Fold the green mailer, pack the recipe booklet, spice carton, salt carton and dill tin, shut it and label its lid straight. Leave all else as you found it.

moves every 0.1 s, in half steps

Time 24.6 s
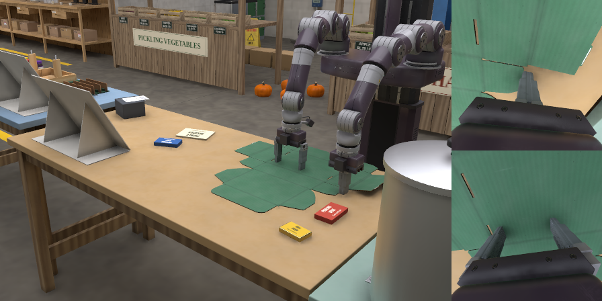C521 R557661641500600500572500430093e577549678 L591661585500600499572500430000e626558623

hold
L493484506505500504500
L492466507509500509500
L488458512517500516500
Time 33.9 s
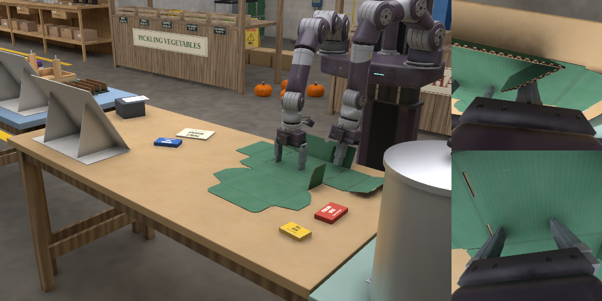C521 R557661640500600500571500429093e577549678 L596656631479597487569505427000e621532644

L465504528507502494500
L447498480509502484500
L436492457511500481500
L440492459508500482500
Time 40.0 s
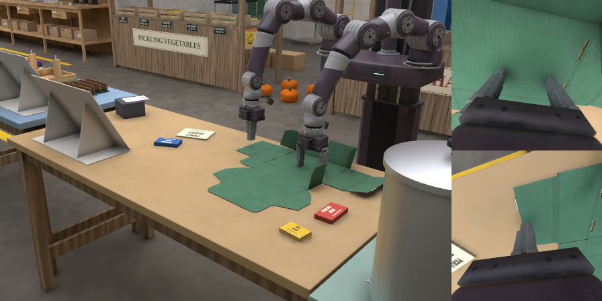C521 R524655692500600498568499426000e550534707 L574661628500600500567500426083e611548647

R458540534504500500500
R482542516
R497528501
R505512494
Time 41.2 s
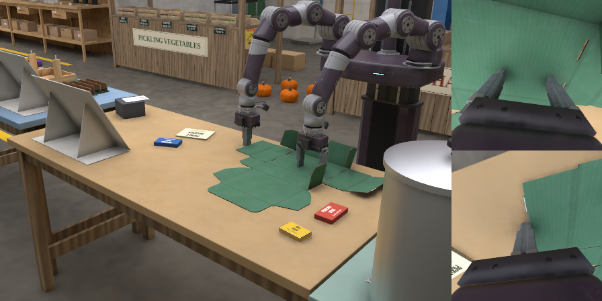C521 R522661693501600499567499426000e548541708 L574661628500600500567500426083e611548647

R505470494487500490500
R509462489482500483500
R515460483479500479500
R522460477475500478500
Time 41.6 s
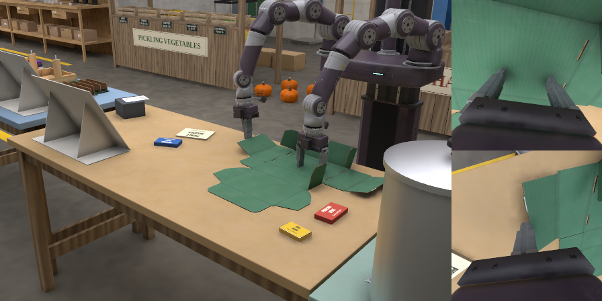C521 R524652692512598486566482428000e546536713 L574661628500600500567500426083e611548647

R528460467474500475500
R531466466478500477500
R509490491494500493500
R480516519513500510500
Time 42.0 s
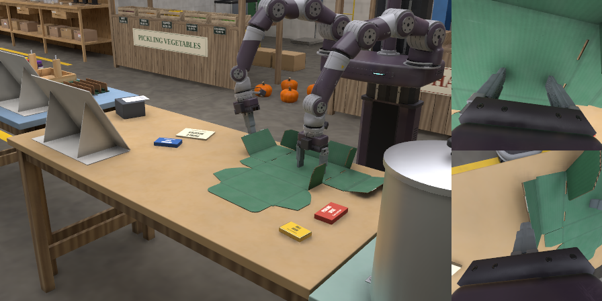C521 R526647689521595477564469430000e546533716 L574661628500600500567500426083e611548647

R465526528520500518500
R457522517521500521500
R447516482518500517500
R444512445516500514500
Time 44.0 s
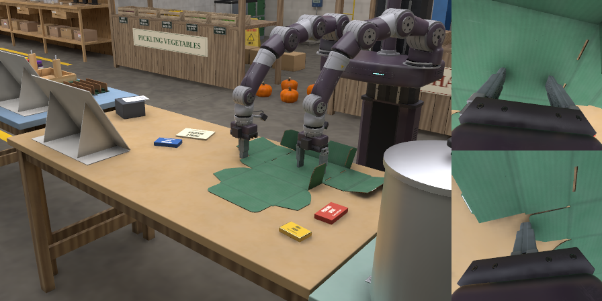C521 R517660659502600498567498426000e555558694 L574661628500600500567500426083e611548647

R509460489483500485500
R514458484477500478500
R521462479474500475500
R525468474472500474500
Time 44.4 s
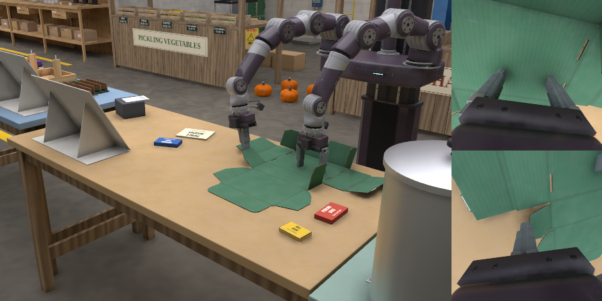C521 R519651656516597482565475429000e552551698 L574661628500600500568500426083e611548647

R530474468474500475500
R533480462479500479500
R535488457490500493500
R538502456506500507500
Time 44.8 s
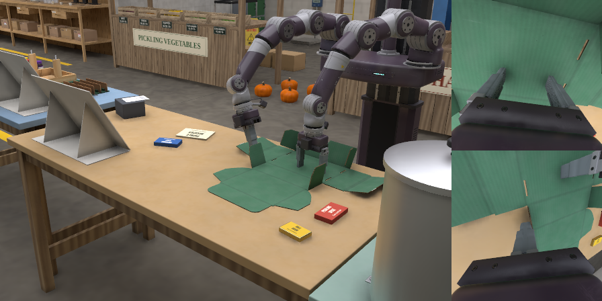C521 R527648648525593472563462432000e552550699 L574661628500600500568500426083e611548647

R539516458517500515500
R535524461524500520500
R531530466527500523500
R528534469526500525500
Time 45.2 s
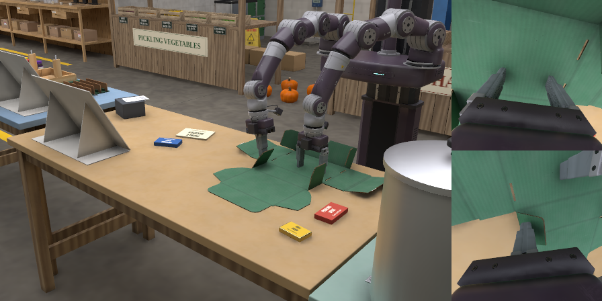C521 R534653640511599489567484427000e561551689 L574661628500600500568500426083e611548647

R522542475523500522500
R515544483518500517500
R506530492510500511500
hold
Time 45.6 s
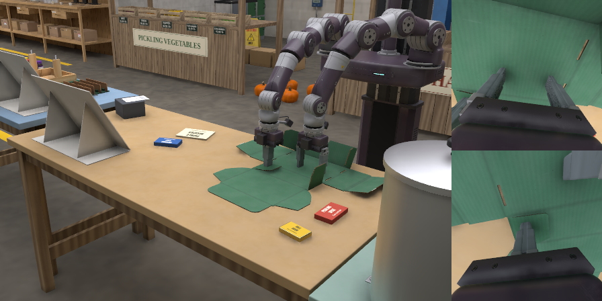C521 R537659637500600500568500426000e568561683 L574661628500600500568500426083e611548647

hold
R483464494487500509500
R468428488474498519500
R453428478469500523500
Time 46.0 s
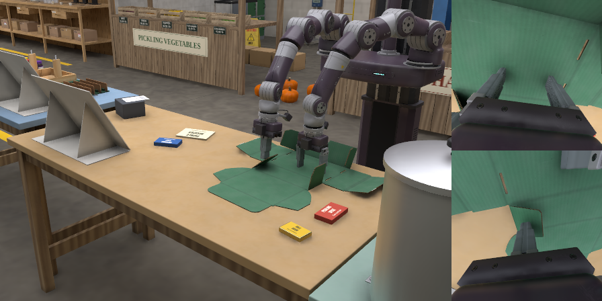C521 R533650635491599487568497427000e568549684 L574661628500600500568500426083e611548647

R441456475472502522500
R426490484480500519500
R424514498487500514500
R464512516494500508500
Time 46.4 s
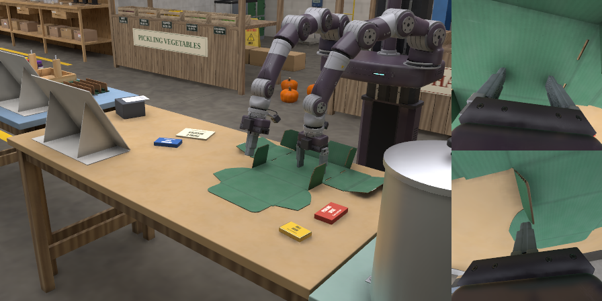C521 R518649633479594474568495427000e564547687 L574661628500600500568500426083e611548647

R511494529
R533474533
R539464535
R547468546502500496500
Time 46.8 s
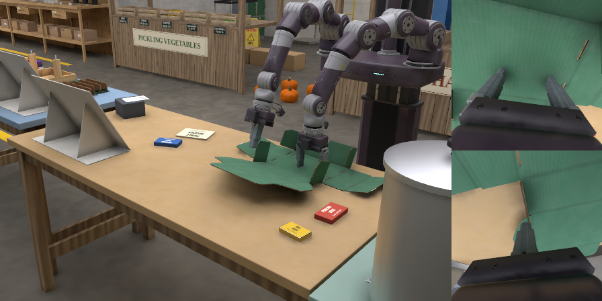C521 R524643639477593472569495427000e565536689 L574661628500600500568500426083e611548647

R555476552502500496500
R558490555
R558504555
R552520550504500495500
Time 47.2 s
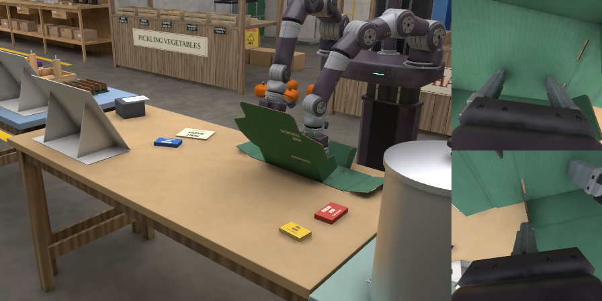C521 R536639651477593471568494427000e569525692 L574661628500600500568500426083e611548647

R542528542
R527528528
R509524513
R500520504
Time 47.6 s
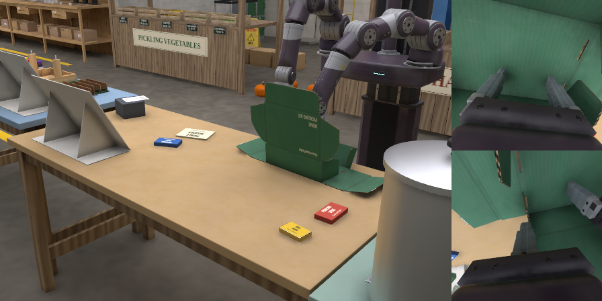C521 R541641655478593472568494427000e570524692 L574661628499600500568500426083e611549647

R499520502
hold
hold
hold
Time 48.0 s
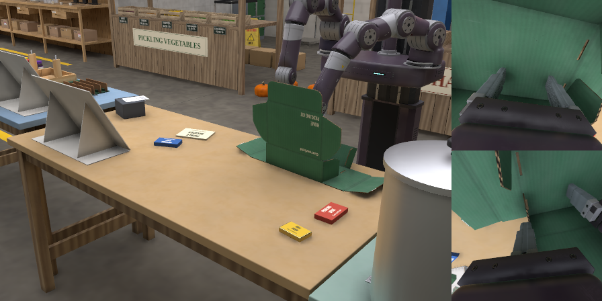C521 R542642656479594472568494427000e570524692 L574661628499600500568500426083e611549647

L514478504501500498460
L525436507500498500500
L531408505497498507500
L541406506491500514500
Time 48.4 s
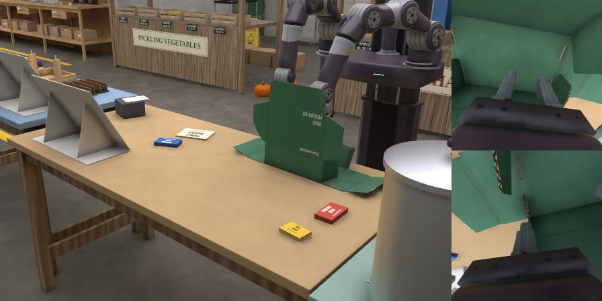C521 R541643655479594472568494427000e570525692 L579647629496600498568501427043e614535648

L547416504488500521500
L548430500486498526500
L548452491485498524500
L547472484485500517500
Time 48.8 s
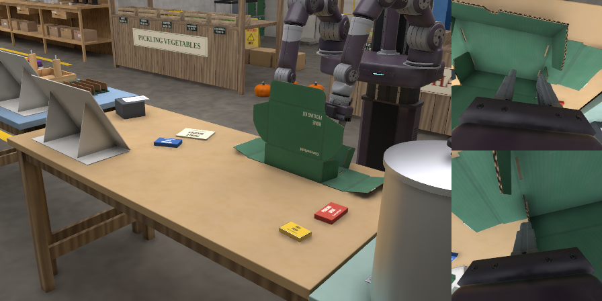C521 R541643655478594472568494427000e570525692 L589634628478597487568506427043e624516650

L546484482486500516500
L543498478487498514500
L544512472486498511500
L544522472486500511500
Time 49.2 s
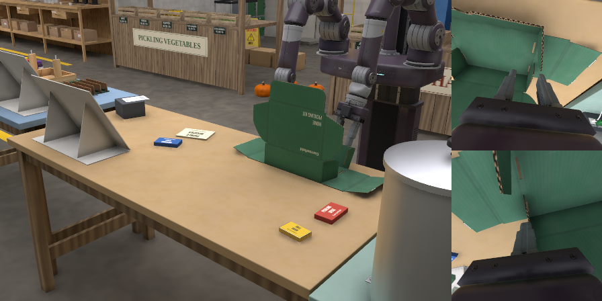C521 R541643655478594472568494427000e570525692 L598635623469592478568505426043e631514648

L532532479490500508500
L513544491
L500552496497500501500
L496554498
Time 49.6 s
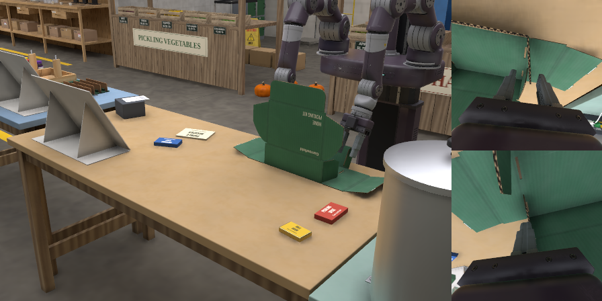C521 R541643655478594472568494427000e570525692 L600645621466591475567505426043e630523643

L495558497498500499500
L490564493
L480552486495500496500
L470528479491498491500
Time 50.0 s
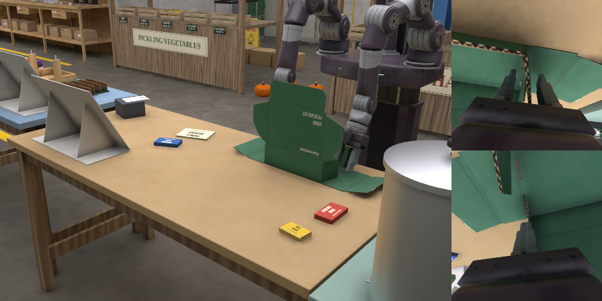C521 R541643655478594472568494427000e570525692 L597657618468591472567501426043e626536641

L467512480490498493500
L470510484
R501510503 L475512486498500499500
L484512492
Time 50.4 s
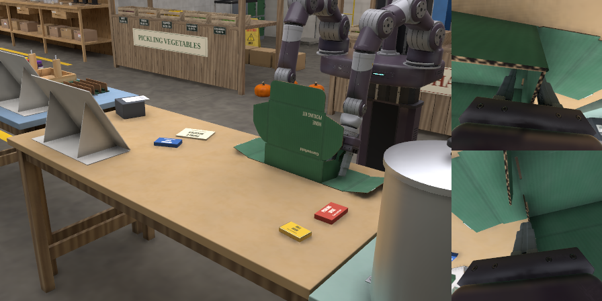C521 R541643655478594472568494427000e570525692 L591658614471591469568497426043e622539642

L493510497
L495510497
L496508498
hold
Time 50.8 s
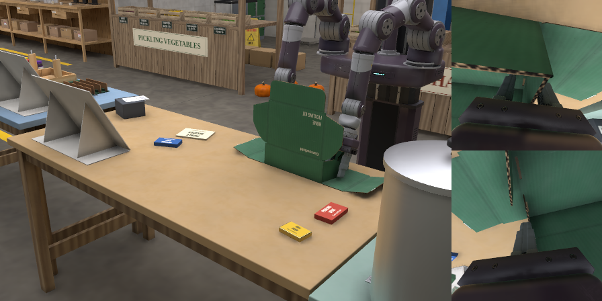C521 R541643655478593472568494427000e570525692 L590659614471591470568497426043e622540642

hold
L498508499497498501460
L498508499497498501460
L500508500497500501468
R500500500500500500500 L498500499500500500500
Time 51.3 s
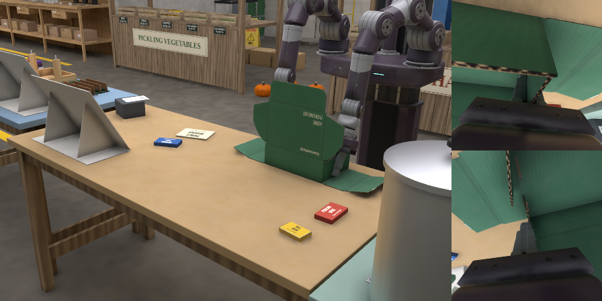C521 R541643655478594472568494427000e570525692 L589659614471591470568497426007e622540642

hold
hold
L504498502498498499510
hold
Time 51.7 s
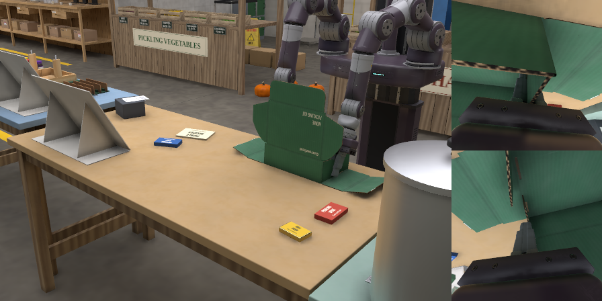C521 R541643655478593472568494427000e570525692 L588659613470591470568498426017e622540642

L504500502498500499492
R503504503 L504502502498500499500
R503506503 L506502501496498498500
R504508506503500499500 L508504502
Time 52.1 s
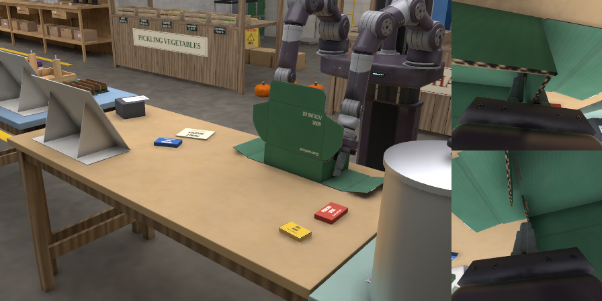C521 R541643655478593472568494427000e570525692 L589659613471591469568496427016e621540642

R506510507 L507506503
R506512507 L507508503498500499500
hold
R504510506
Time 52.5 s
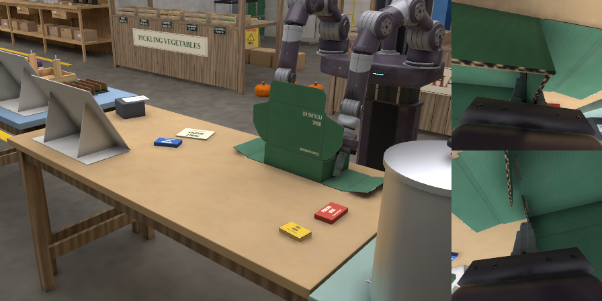C521 R541643655478593472568494427000e570525692 L589659613472591469568495427009e621540642

L505506503497500501497
hold
L504506502
hold
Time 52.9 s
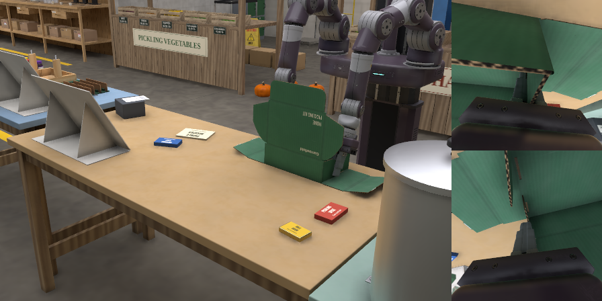C521 R541643655478593472568494427000e570525692 L589659613472591469568496427007e621540642

hold
R502490510492500507540
R499472517481500518540 L504506502497498501505
R487462527479500521540
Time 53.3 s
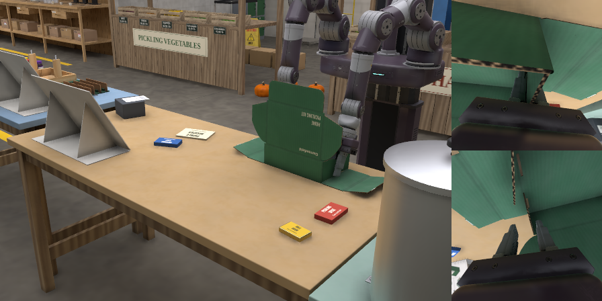C521 R541639658470588463569493428049e571523694 L589659613472591469568496427012e622540642

R474468543485502517521 L505506503496500500497
R451486568490500507500
R435502589495498497500 L504506502
R430518595498498490500
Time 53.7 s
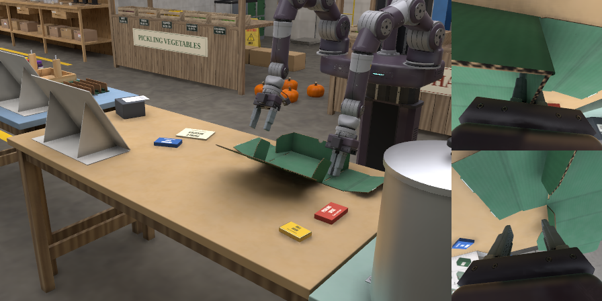C521 R530637673468585457570490429060e563520705 L590659613472591468568495427008e621540642

R436534587500498487500
R455562559498498479500
R478582529496498472500 L504506502499498502497
R497574507490498473500
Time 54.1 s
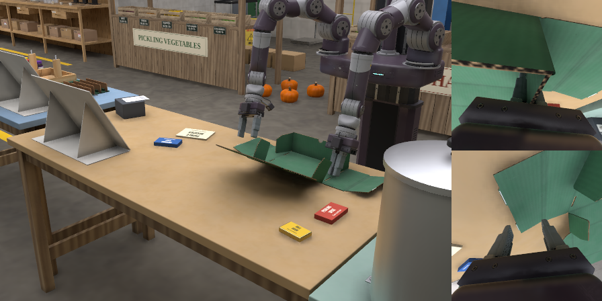C521 R521651684485588454568476431060e547531716 L590659613472591469568496427007e621540642

R510548493485500480500
R518510484483500484500
R523478480483500484500
R524460476484500486500 L504506500496500498500
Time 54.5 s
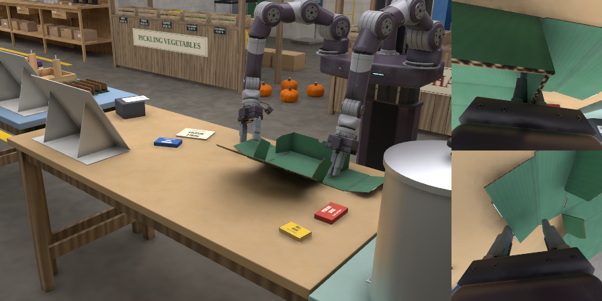C521 R524652681495583444563459434061e543538719 L590659613472591469568497427006e622540642

R531456470486498487500
R541458459491498491500 L503506499496498500505
R552464449 L502506501
R552460445
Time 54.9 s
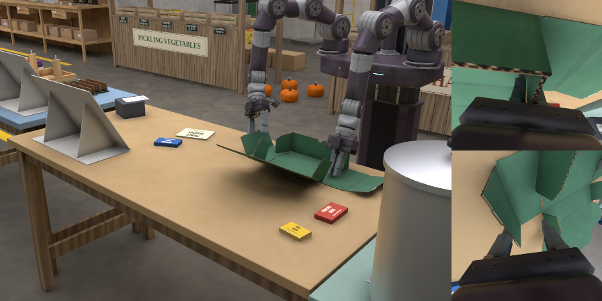C521 R532643673499581441562454436061e546530716 L590659613472590468568495427011e622540642

R551454446 L503506503498500499500
R554450445 L503506503500500500500
R554452445
R556460445 L503506503500500500503
